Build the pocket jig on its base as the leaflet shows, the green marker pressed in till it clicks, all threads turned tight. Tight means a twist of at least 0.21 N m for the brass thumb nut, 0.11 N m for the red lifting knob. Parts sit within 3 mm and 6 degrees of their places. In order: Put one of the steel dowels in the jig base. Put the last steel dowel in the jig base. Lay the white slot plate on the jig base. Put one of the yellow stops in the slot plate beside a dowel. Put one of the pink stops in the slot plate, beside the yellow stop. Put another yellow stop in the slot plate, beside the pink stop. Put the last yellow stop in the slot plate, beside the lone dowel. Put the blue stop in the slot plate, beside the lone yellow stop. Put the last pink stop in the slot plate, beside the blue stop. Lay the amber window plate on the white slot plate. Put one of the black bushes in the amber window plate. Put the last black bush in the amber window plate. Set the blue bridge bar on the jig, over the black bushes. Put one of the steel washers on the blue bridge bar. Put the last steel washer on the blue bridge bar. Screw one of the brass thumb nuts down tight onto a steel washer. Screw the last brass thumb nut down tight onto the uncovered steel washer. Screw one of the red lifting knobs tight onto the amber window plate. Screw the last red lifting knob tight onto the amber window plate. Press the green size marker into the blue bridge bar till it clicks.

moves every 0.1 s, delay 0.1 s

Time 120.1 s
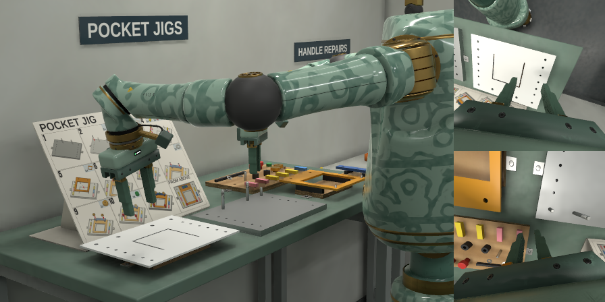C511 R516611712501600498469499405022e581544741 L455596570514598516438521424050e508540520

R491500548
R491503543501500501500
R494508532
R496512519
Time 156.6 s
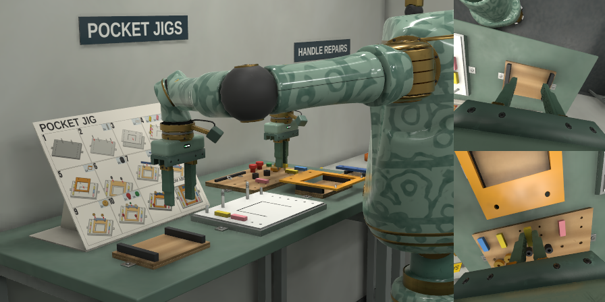C511 R537613738499600499436499423013e605539749 L473598587500600500437500423050e507537522

R489498444
R490499444e469499492
R490499444
R489499444
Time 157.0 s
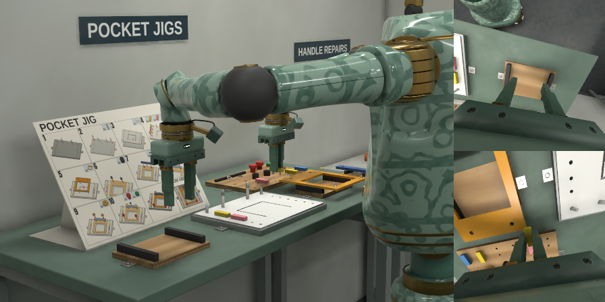C511 R532612714500600499436500423013e593539746 L473598587500600500437500423050e506536522

R489500445
R489499445
R489499445
R489499444
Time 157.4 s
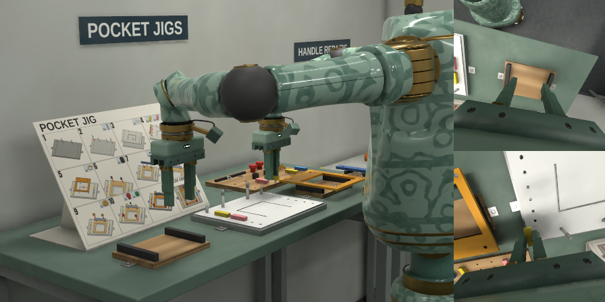C511 R527612690501600499436500423013e576540739 L473598587501600500437500423050e507536522

R490499445
R490499445
R490500445
R490500444
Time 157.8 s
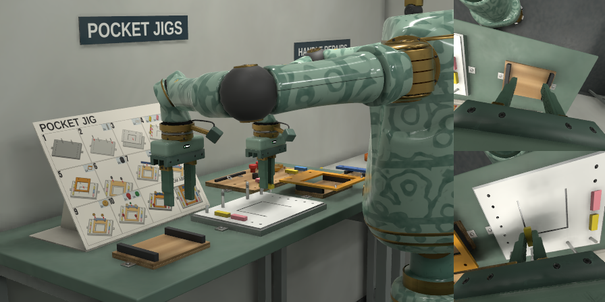C511 R522612666501600500436500423013e559540725 L473598587501600500437500423050e506536522

R490500444
R489501445
R490503450
R492505456
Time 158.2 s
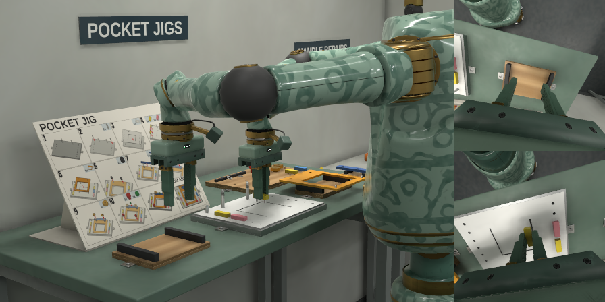C511 R517612642502600500436501423013e545540706 L473598587501600500437500423050e507536522

R495509469
R497512482
R498509493
hold
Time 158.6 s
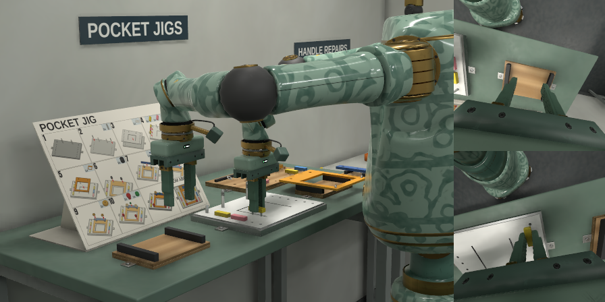C511 R514616628502600500436501423013e540543692 L473598587501600500437500423050e506536522

hold
R501499500
hold
R500503500
R500507500500499501500
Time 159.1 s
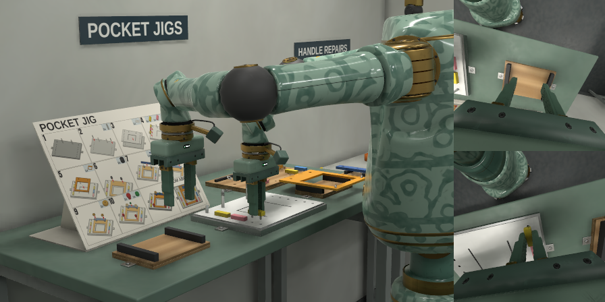C511 R514617627501600499436500423013e540544692 L473598587501600500437500423050e507536522

R501507500
R501505500
R500504500
R500505500
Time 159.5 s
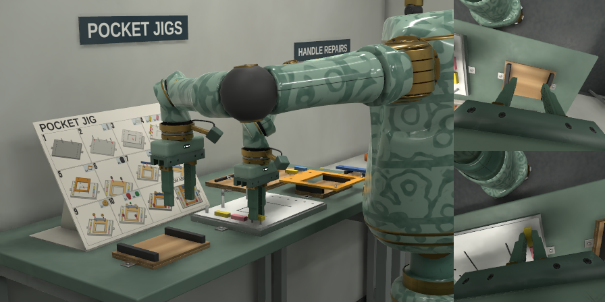C511 R514620627500600499436500423013e541546692 L473598587501600500437500423050e507536522

R501505500
R501505500
R500503500
R500501500
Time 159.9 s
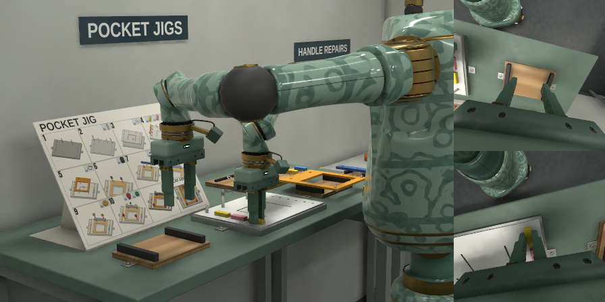C511 R514622627501600499436500423013e541547691 L473598587501600500437500423050e507536522

hold
hold
R500500500501500500512
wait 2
R501497501
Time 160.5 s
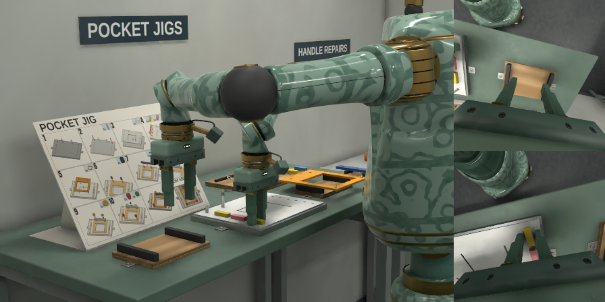C511 R514622627501600500436500423025e541547691 L473598587501600500437500423050e507536522

R502488505
R504480512
R507482527e508490529
R510488542
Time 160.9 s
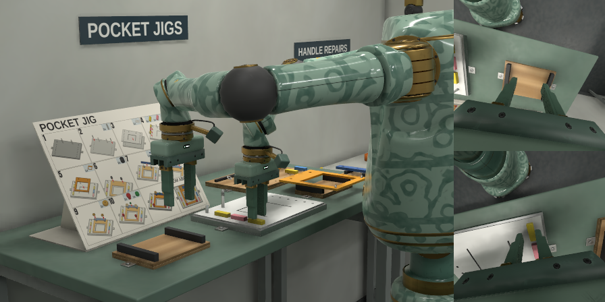C511 R515618630501600500436500423025e541544694 L473598587501600500437500423050e507536522

R513494550
R513497553
R513498554
R513499554
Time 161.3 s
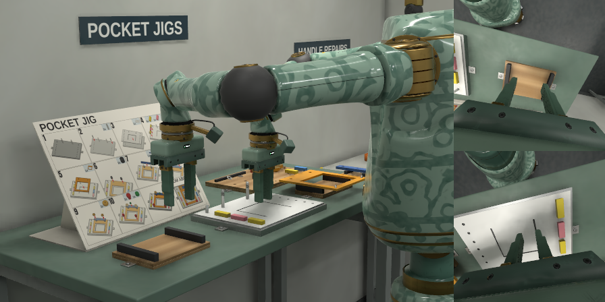C511 R520614650500600500436500423025e549541713 L473598587501600500437500423050e507536522

R513499554
R513499554
R514499554500501500500
R514499553
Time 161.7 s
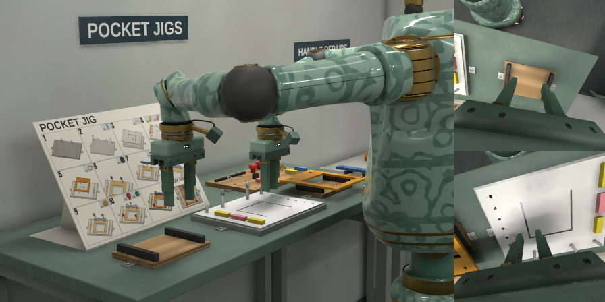C511 R525613673500600499436499423025e564540731 L473598587501600500437500423050e507536522

R514499553500500499500
R513499553
R513499553
R513499553
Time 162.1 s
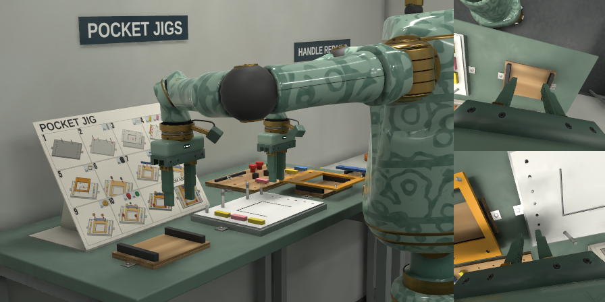C511 R531613696500600498436499423025e583539743 L473598587501600500437500423050e507536522

R514499553
R514499553
R513499553
R513499553
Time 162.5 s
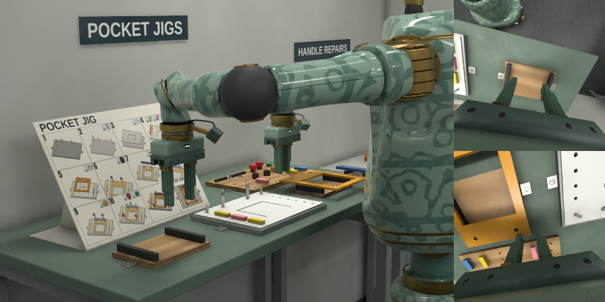C511 R537613719500600499436499423025e600538748 L473598587501600500437500423050e507536522

R514500553
R513500552
R513502549
R512504545
